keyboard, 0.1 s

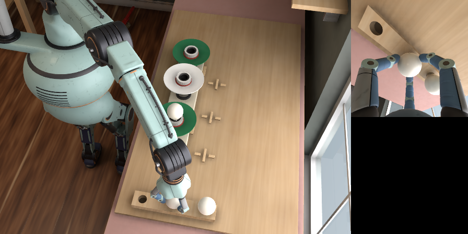R -13 1116 502, 0 100 0, 100 0 6, 47, tips 0 -31 145, 28 15 146, -27 16 146. Base. Camera 1187, -1 81 59, 100 1 0

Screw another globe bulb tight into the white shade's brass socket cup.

> r7 x15
